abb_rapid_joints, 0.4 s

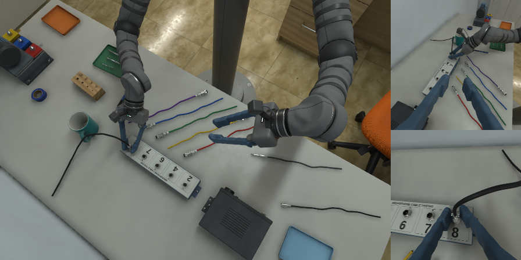R joints 30 28 -28 98 38 -90 65, 687 -284 62, 70 -12 -71, -17 -99 0, 17. L joints 65 19 -34 70 -123 108 86, 652 30 292, 2 -80 -60, -99 8 -14, 30. Camera 869 40 897, -32 -11 -94, -18 98 -5
T_ROB_R: MoveAbsJ [29.8,27.8,-27.8,98.1,37.5,-90.0,64.9], vmax, fine, tool0;
T_ROB_R: g_MoveTo 16.7;
T_ROB_L: MoveAbsJ [65.4,18.8,-33.9,70.0,-123.5,107.8,85.8], vmax, fine, tool0;
T_ROB_L: g_MoveTo 30.4;

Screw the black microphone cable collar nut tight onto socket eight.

T_ROB_R: MoveAbsJ [30.5,19.9,-26.4,95.4,28.9,-101.2,78.9], vmax, fine, tool0;
T_ROB_R: g_MoveTo 9.8;
T_ROB_L: MoveAbsJ [65.3,18.9,-33.8,70.2,-123.5,107.8,85.9], vmax, fine, tool0;
